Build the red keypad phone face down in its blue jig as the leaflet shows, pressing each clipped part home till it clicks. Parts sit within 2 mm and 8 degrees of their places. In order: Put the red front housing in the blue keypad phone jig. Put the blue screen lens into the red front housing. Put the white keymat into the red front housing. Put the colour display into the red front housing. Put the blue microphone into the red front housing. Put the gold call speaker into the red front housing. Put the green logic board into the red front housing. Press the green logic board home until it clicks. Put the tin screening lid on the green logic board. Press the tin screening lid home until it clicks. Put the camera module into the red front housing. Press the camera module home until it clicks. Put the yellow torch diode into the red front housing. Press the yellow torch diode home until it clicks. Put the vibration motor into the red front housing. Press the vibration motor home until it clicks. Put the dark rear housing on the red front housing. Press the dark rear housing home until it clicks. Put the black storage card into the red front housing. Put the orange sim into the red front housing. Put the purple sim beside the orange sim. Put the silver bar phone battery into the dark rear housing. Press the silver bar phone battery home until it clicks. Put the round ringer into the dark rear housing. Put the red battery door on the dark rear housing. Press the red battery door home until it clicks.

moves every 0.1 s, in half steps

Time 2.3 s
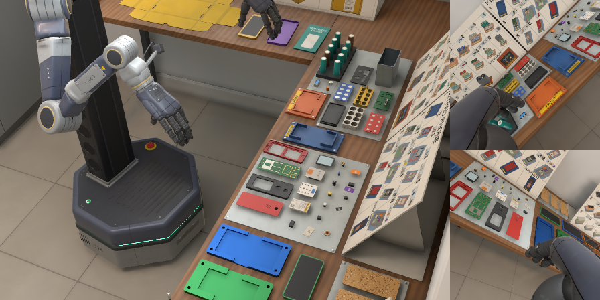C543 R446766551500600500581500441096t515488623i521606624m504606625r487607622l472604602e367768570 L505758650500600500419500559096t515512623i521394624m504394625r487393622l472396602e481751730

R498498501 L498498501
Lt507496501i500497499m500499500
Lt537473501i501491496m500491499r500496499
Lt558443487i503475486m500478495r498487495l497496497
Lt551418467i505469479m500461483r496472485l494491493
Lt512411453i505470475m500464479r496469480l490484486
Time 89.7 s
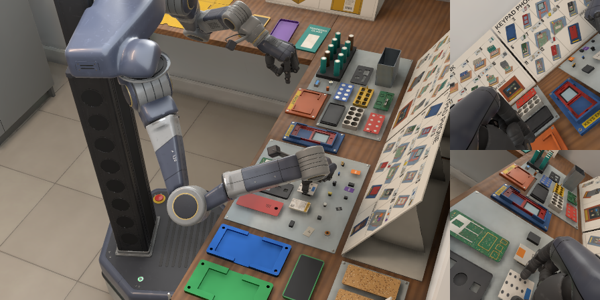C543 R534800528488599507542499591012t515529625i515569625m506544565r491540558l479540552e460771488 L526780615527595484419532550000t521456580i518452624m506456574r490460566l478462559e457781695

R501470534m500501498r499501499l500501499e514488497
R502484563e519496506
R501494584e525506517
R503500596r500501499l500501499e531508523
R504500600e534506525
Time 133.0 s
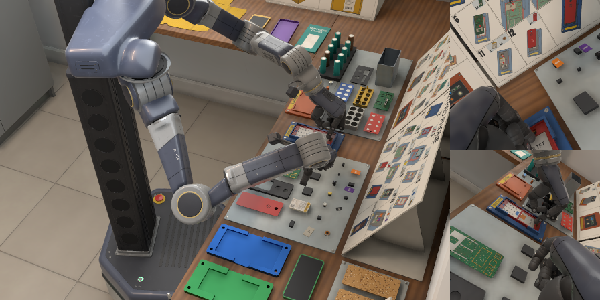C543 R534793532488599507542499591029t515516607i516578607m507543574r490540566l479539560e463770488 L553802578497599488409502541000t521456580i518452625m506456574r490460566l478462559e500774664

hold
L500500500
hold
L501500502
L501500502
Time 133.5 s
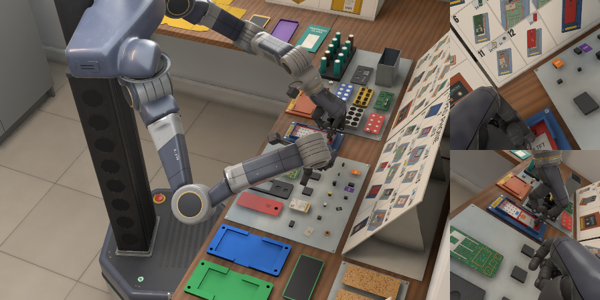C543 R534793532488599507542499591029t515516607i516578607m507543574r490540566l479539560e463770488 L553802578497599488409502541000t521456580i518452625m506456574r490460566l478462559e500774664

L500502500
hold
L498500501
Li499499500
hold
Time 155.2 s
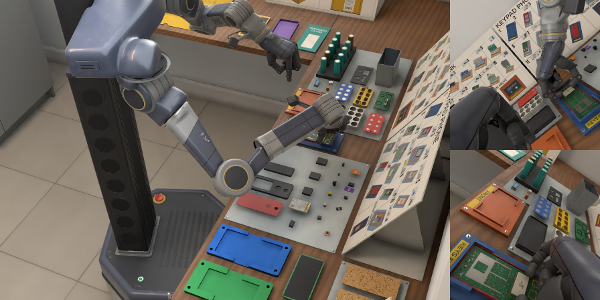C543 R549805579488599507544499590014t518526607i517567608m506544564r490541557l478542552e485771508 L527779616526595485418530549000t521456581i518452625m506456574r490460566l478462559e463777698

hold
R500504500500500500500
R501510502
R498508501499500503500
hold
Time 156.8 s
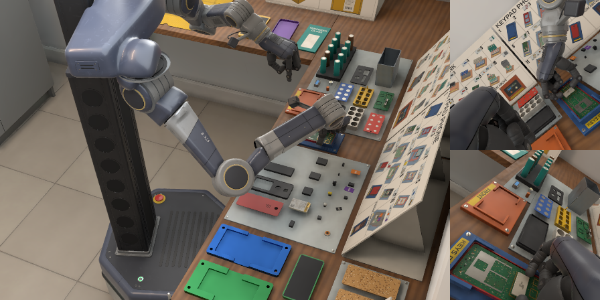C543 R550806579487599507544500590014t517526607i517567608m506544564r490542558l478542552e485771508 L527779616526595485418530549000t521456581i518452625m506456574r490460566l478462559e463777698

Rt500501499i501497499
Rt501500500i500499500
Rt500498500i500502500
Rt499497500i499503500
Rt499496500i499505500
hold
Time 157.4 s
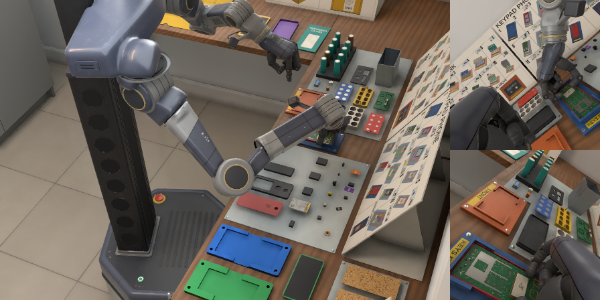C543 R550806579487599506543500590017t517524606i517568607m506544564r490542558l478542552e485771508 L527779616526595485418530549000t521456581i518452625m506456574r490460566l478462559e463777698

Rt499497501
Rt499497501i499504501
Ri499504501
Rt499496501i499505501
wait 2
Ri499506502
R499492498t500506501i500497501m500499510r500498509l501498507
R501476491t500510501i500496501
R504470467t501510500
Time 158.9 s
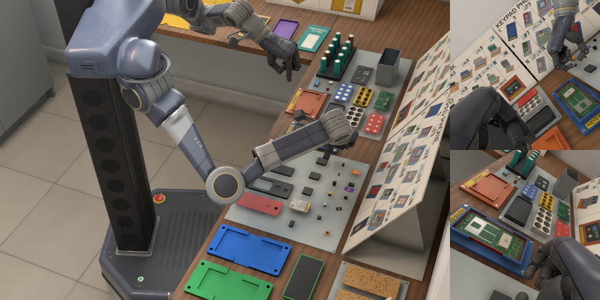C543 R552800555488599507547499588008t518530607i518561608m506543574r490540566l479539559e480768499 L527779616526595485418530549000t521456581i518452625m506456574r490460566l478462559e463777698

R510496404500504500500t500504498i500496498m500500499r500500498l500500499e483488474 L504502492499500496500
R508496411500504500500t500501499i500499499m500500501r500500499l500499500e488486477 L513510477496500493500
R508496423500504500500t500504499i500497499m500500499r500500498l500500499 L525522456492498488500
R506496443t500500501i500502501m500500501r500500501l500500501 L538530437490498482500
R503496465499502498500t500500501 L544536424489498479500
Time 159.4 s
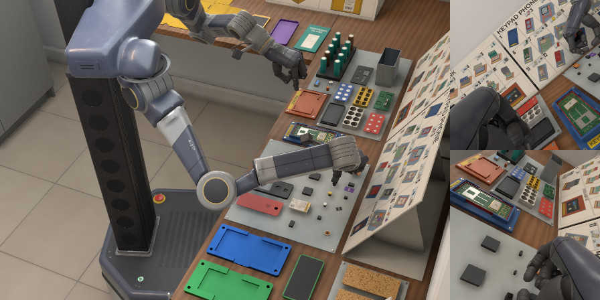C543 R555800533488599508550499587003t518533606i518559607m506543574r490540565l479539559e477765493 L533783606534592480421539547000t521456581i518452625m506456574r490460566l478462559e463783691

R499498485 L548540416486498477500
L546538417485498475500
L543536422487498475500
L535536435489498480500
L525534456492500488500
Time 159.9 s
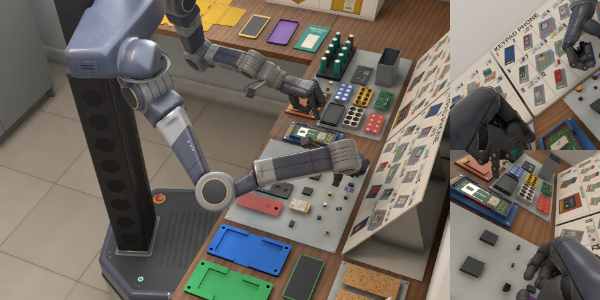C543 R555800531489599508551499586005t518532607i518561608m506543574r490540566l479539560e476765493 L546793585551581472430559540000t521456581i518452625m506456574r490460566l478462559e458795670

L514532474496500493500
L506534487
L503528495
L500514500
hold
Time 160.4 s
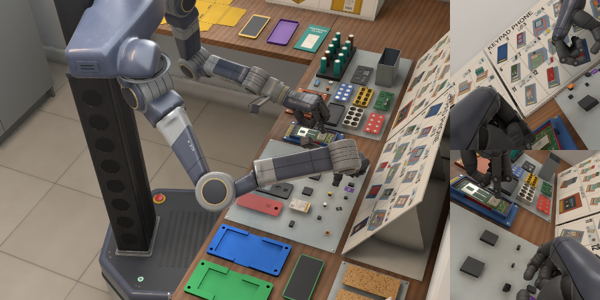C543 R555800531489599508551499586005t518532607i518561608m506543574r490540566l479539560e476765493 L548800581554579470432562539000t521456581i518452625m506456574r490460566l478462559e454797665

hold
hold
L495488504497500499500
L491478505497502497500
L492488503497502497500
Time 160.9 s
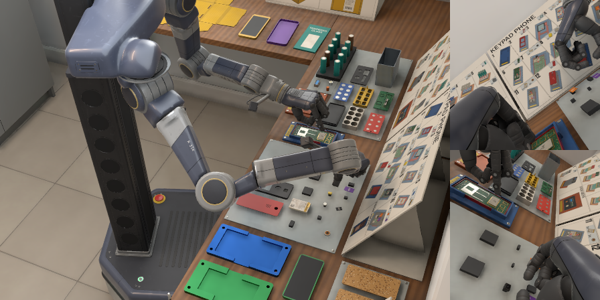C543 R555800531489599508551499586005t518532607i518561608m506543574r490540566l479539560e476765493 L548798581555578468433563539000t521456581i518452625m506456574r490460566l478462559e454796666

L494506500
L497520499
L499522496
L497514499
hold
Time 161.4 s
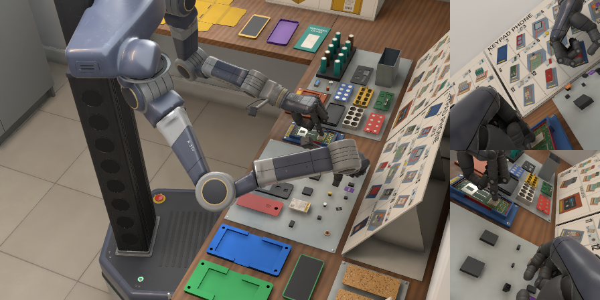C543 R555800531489599508551499586005t518532607i518561608m506543574r490540566l479539560e476765493 L547802580555577468433563539000t521456581i518452625m506456574r490460566l478462559e452797665

L499500503
hold
hold
L498504501
L496510501
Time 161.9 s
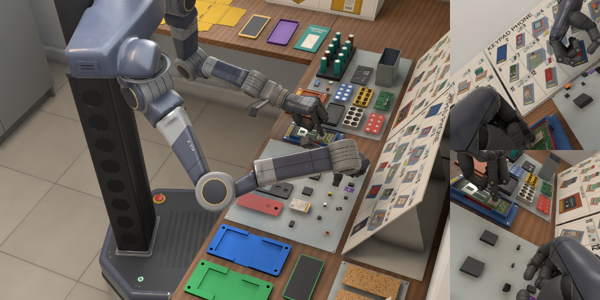C543 R555800531489599508551499586005t518532607i518561608m506543574r490540566l479539560e476765493 L548803580555577468433564539000t521456581i518452625m506456574r490460566l478462559e452797665

L497514503
L499514503
L501516502i500502499
L501518502
L501520502i500503499
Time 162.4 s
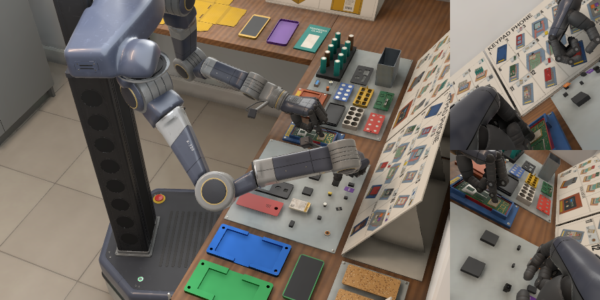C543 R555800531489599508551499586005t518532607i518561608m506543574r490540566l479539560e476765493 L547804580556576467434565538000t521456581i517450625m506456574r490460566l478462559e451797665

L501520502i500503499
Li500504499
L503522501
hold
Li501506498
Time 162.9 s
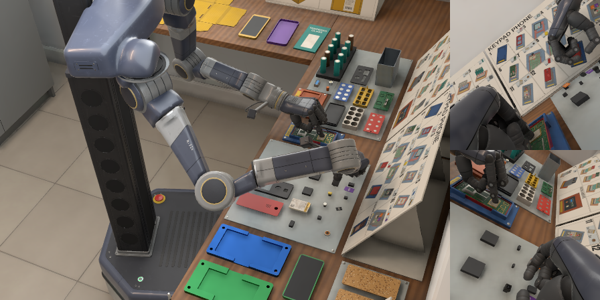C543 R555800531489599508551499586005t518532607i518561608m506543574r490540566l479539560e476765493 L547804580556576467434565538000t521456581i517448626m506456574r490460566l478462559e450797665

Li501507498
Li501508497
hold
Li501508497
Li501508497
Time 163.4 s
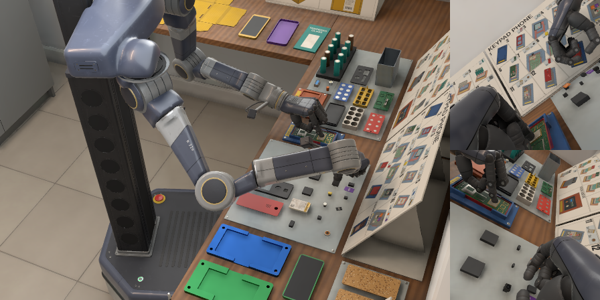C543 R555800531489599508551499586005t518532607i518561608m506543574r490540566l479539560e476765493 L547804580556576467434565538000t521456581i517450625m506456574r490460566l478462559e450797665

Li501508497
hold
Li501508497
hold
R497504503 L501514504i501509497
R492516507 L500496506
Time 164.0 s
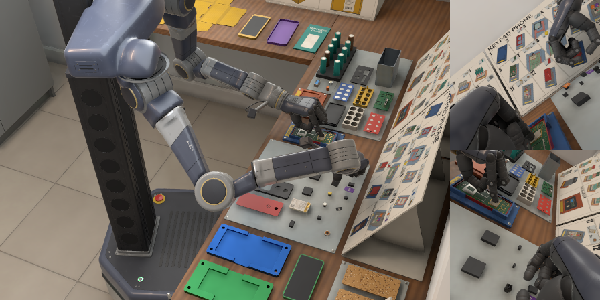C543 R554800532489599508551499586005t518532607i518561608m506543574r490540566l479539560e476766493 L547803580555576467434564538000t521456581i517451625m506456574r490460566l478462559e450797665

R489522510 L493478517504500505500
R489520510 L479460539506500511500i501507497
R488516508 L465450560510500516500i500502499
R493516504500498500500 L459448571513502519500i500498501
R496514501 L455450572513502521500
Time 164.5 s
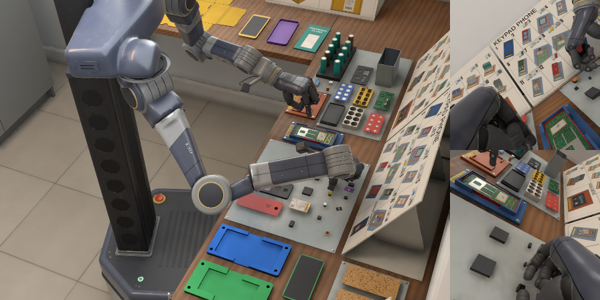C543 R553806533489599508550499587005t518532607i518561608m506543574r490540566l479539560e474769494 L540792594545585473427552543000t521456581i518456623m506456574r490460566l478462559e458790680

L455450574513502521500i499497501
L455450572513502521500i499497501
L455452568513502521500
L461458560511502520500i500498501
L471466546509502514500
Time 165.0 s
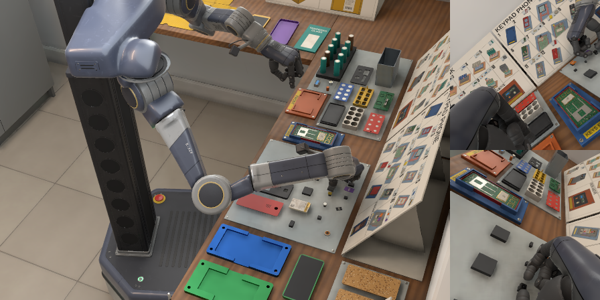C543 R552807533489599508550499587005t518532607i518561608m506543574r490540566l479539560e473769494 L528781612529594483419534549000t521456581i517453624m506456574r490460566l478462559e463777698

L481478530507500508500
L490490514504500505500
hold
hold
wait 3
R497500499
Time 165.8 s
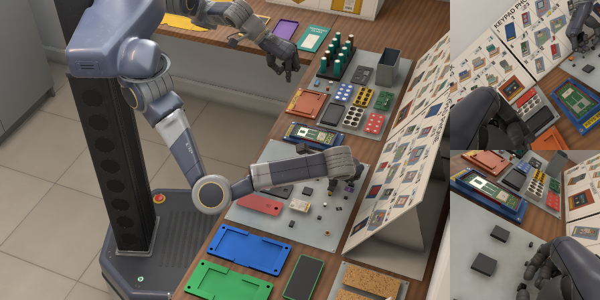C543 R552807533489599508550499587005t518532607i518561608m506543574r490540566l479539560e473769494 L527779615526595485419530550000t521456581i518452624m506456574r490460566l478462559e464773701

hold
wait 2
Rt500505500i500495500
hold
Ri500495500
Ri501495500
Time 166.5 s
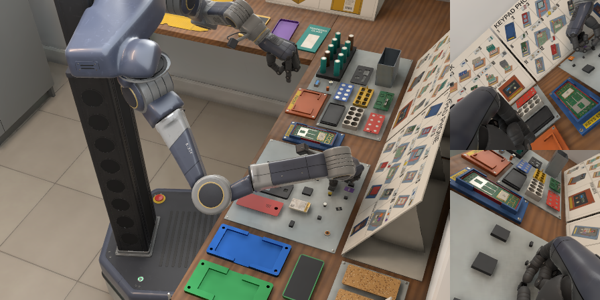C543 R552807533489599508550499587000t518536607i518557608m506543574r490540566l479539560e473770494 L527779615526595485419530550000t521456581i518452624m506456574r490460566l478462559e464773701

Rt500498499i500499499
Rt500499498i500498498m500500498r500500498l500500498
Rm500500497r500500497
Rt500502499i500497499m500500497l500500497
Rm500500497r500500497
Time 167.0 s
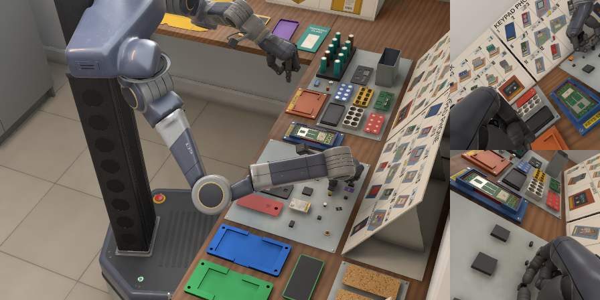C543 R552807533489599508550499587000t518535605i519555607m507543572r490540564l479539558e473770494 L527779615526595485419530550000t521456581i518452624m506456574r490460566l478462559e464773701

Rm500500497l500501498
Rr500501498
R498496501m500500498
R498488501l501500499
R499478503
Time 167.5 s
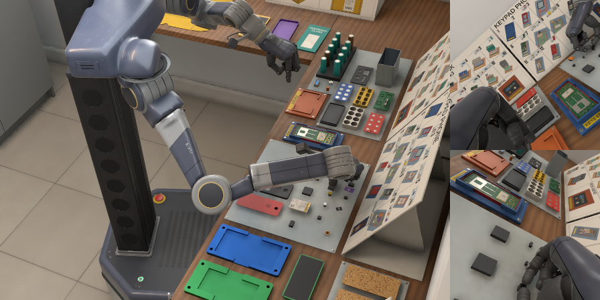C543 R552806533489599508550499587000t517535606i519555608m507543568r490541561l478540555e473769494 L527779615526595485419530550000t521456581i518452624m506456574r490460566l478462559e464773701

R499470509
R499472523
R500482551e515494506
R500492576
R501498590
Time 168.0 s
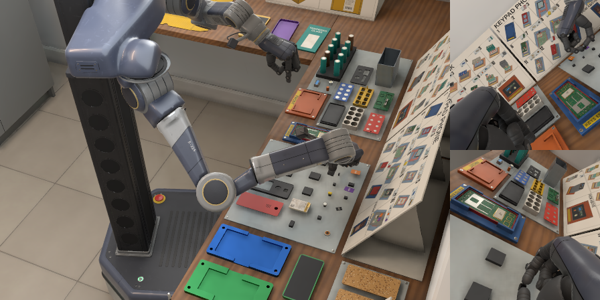C543 R553800543489599508550499587000t517535606i519555608m507543568r490541561l479540555e477768495 L527779615526595485419530550000t521456581i518452624m506456574r490460566l478462559e464773701

R500502595500502500500
R500502595
R502502592e529498530 L498498501
R502502586e529494528
R500504574
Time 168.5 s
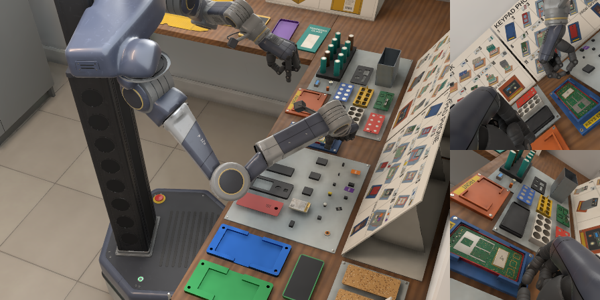C543 R554801569488599508550499586000t517535606i519555608m507543568r490541561l479540555e484769504 L527779615526595485419530550000t521456581i518452624m506456574r490460566l478462559e464773701

R499512553
R498516530
R498510513
hold
hold
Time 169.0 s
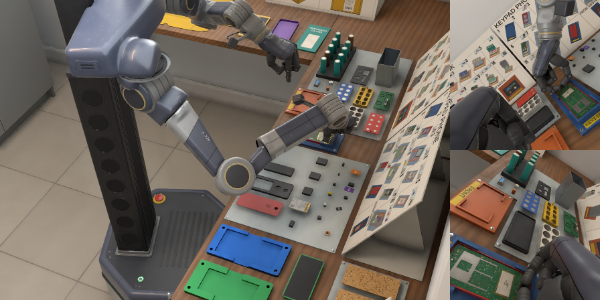C543 R554804577488599508551499586000t517535606i519555608m507543568r490541561l479540555e486770508 L527779615526595485419530550000t521456581i518452624m506456574r490460566l478462559e464773701

hold
hold
R500504500500492500500
R501510502498486501500
R501506502498490501500
R498500501
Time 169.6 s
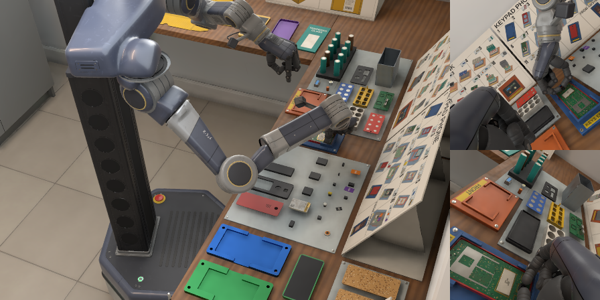C543 R554805577487599506545500589000t517535606i519555608m507543568r490541561l479540555e487769509 L527779615526595485419530550000t521456581i518452624m506456574r490460566l478462559e464773701

hold
hold
Ri500499499
Rt500501500i500499500
Rt500499500i500501500
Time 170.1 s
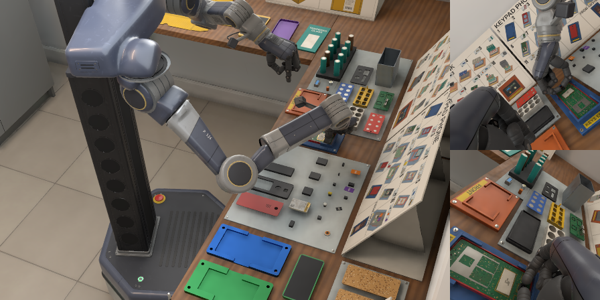C543 R554805577488599506545500590000t517535606i519555608m507543568r490541561l479540555e487769509 L527779615526595485419530550000t521456581i518452624m506456574r490460566l478462559e464773701

Rt500497500i500502500
Rt500495501i499504500
Rt500498500i499506500m500500502r500500502l500500502
Rl500499502
Rm500501503l500499504
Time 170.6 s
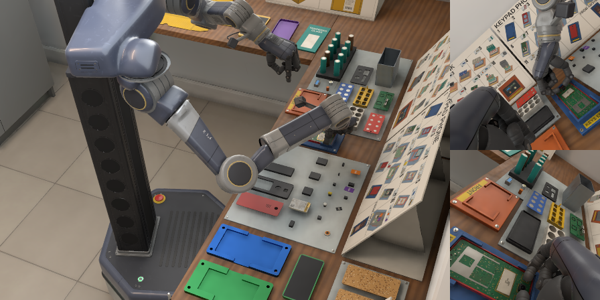C543 R554805577488599506545500590005t517532606i518561608m507543570r491541562l479540556e487769509 L527779615526595485419530550000t521456581i518452624m506456574r490460566l478462559e464773701

Rt500501500m500500502r500500502
Rm500500502
Rm500500502r499500502
Rm500500502
Rm499500502r500499501
R499496498r500499501
R497486486i500499500
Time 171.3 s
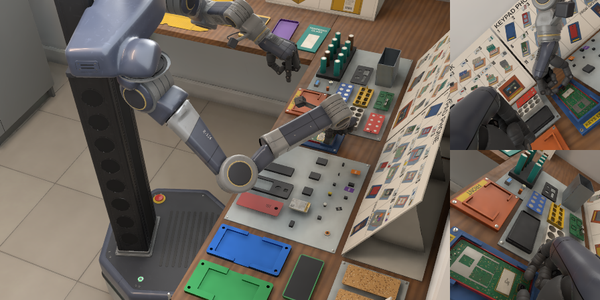C543 R554805577488599506545500590005t517533606i518562608m506543574r490540566l479539559e487769509 L527779615526595485419530550000t521456581i518452624m506456574r490460566l478462559e464773701

R496474470m500500501
R494478439
R493488410e474496460
R491496393e469496458
R493496391500498500500e470496462
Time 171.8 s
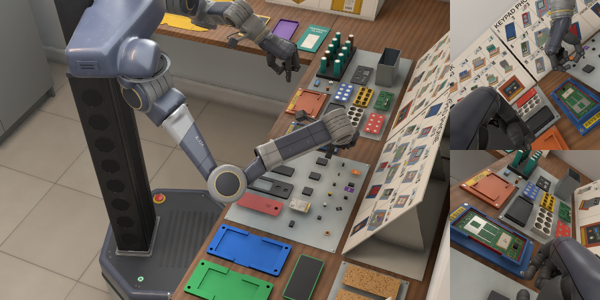C543 R553801555488599506545500589004t517533606i518561608m506543574r490540566l479539559e482768500 L527779615526595485419530550000t521456581i518452624m506456574r490460566l478462559e464773701

R493496391e474494467
R493496391e477490470 L499500498499500498500
R494496394e480486473 L508504487497500497500
R493496405e485484475 L518512473496500493500
R496498425 L530520456494500487500
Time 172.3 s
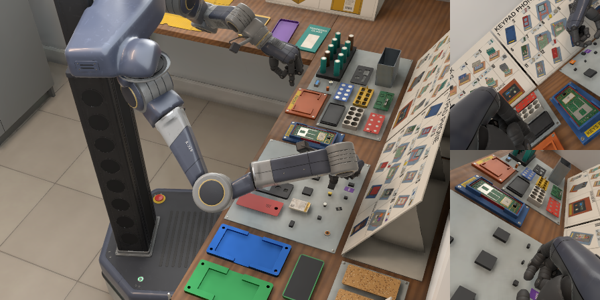C543 R551800528488599507544499590004t517533606i518561608m506543574r490540566l479539559e475766492 L530781611529594483420534549000t521456581i518452624m506456574r490460566l478462559e465775698

R497498446500500500500 L540524442490498484500
R497498473 L546526431490498482500
L551530426489498480500
L551530426487498479500
L549530426487498479500e500538432
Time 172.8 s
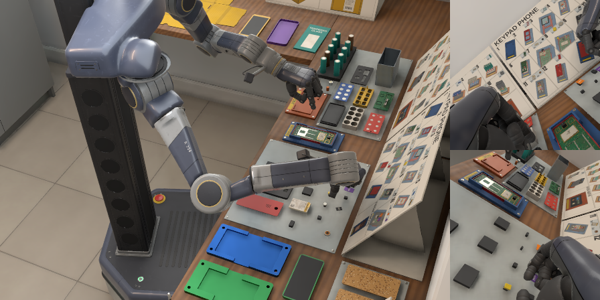C543 R551800522488599507544499590004t517533606i518561608m506543574r490540566l479539559e474764491 L544788591544586474426551544000t521456581i518452624m506456574r490460566l478462559e467787682

L545528432489498480500
R498498501 L540528442490498482500
L526528459492498488500
L515528476496500493500
L509528489
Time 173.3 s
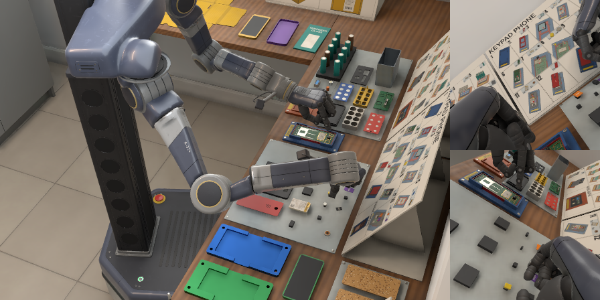C543 R551800522488599507544499590004t517533606i518561608m506543574r490540566l479539559e474764491 L552796579553579470432561540000t521456581i518452624m506456574r490460566l478462559e466793669

L504530494
L501518497
L498506501
hold
hold
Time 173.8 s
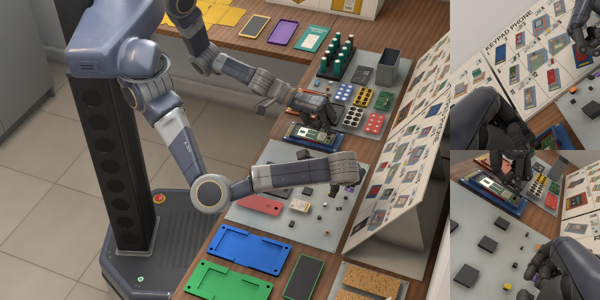C543 R551800522488599507544499590004t517533606i518561608m506543574r490540566l479539559e474764491 L553800578554579469432562540000t521456581i518452624m506456574r490460566l478462559e463795667

L497486505499500498500
L496476506497500497500
L495486504
L496504501
L498516501
